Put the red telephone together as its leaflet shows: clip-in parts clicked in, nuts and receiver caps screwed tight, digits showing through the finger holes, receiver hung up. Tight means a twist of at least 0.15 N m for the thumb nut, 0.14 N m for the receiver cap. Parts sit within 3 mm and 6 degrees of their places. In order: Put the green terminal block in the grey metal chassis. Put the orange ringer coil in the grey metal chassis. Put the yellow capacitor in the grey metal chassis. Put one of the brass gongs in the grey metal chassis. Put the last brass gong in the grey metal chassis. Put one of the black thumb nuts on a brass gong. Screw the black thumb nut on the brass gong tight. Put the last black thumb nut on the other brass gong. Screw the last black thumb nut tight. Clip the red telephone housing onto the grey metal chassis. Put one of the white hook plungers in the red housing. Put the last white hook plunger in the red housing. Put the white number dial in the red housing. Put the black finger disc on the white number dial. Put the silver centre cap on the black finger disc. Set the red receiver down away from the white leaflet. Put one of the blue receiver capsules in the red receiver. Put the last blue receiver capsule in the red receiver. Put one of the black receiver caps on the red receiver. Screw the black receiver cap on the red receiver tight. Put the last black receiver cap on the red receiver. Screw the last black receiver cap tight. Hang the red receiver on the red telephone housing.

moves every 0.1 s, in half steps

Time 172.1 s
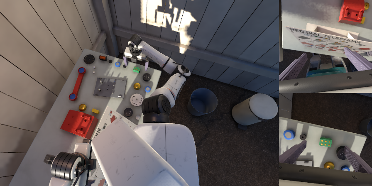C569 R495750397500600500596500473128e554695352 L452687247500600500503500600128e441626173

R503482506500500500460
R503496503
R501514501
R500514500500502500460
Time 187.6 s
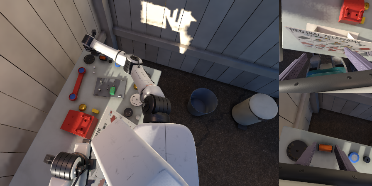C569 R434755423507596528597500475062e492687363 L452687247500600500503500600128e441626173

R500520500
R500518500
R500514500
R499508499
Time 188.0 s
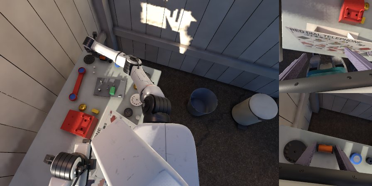C569 R434759423507596528597500475062e492688362 L452687247500600500503500600128e441626173

hold
hold
R501498501500500500460
R501498501500500500460
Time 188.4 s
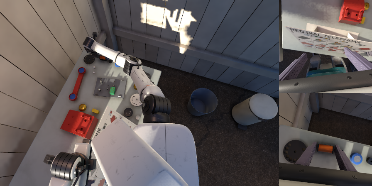C569 R434759423507596528597500476062e492688362 L452687247500600500503500600128e441626173

R500500500500500500460
R499500499500500500460
R500500500500500500490
R500500500500500500490
R500500500500500500490
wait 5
R501474493500506500500
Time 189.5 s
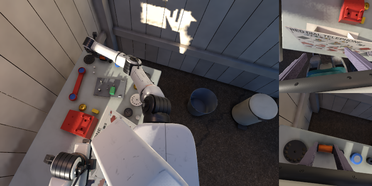C569 R434759423507596528597500476051e492688362 L452687247500600500503500600128e441626173

R503450481499516501500e516494506
R512446454496532504500
R518458427493548505500e530498511
R519470417493556505500e526492513
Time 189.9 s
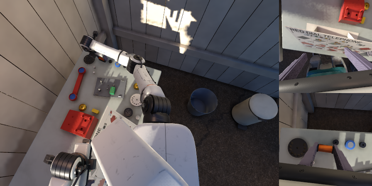C569 R436749414510596524589502454051e497688365 L452687247500600500503500600128e441626173

R519480417492560503500e519490509
R519486420493560502500e515488508
R519490423494560500500e512488508
R519492423496560499500e509484511
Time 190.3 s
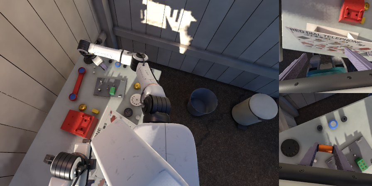C569 R440745396517598515560502420051e501685367 L452687247500600500503500600128e441626173

R519494423496558496500e508476512
R517496421497558494500e506474511
R519498417500560494500e505476510
R518506411500560494500e503478508
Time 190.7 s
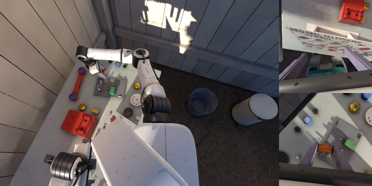C569 R443744381523597506526500403051e503680369 L452687247500600500503500600128e441626173

R518516411500556492500e502488504
R515532436500540494500e500508497
R507544466500524497500e498520493
R502532486500512497500
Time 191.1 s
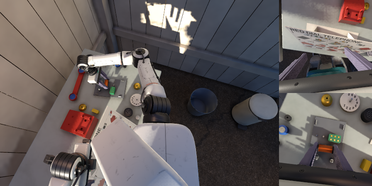C569 R447751365529596497489500401051e503681369 L452687247500600500503500600128e441626173

R501514496
hold
R500500500
hold
hold
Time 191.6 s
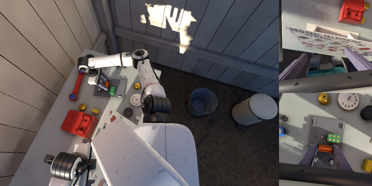C569 R447752364529596497488500401051e502682368 L452687247500600500503500600128e441626173

R499504499499500501500
R500510497
R501516499
R500518500
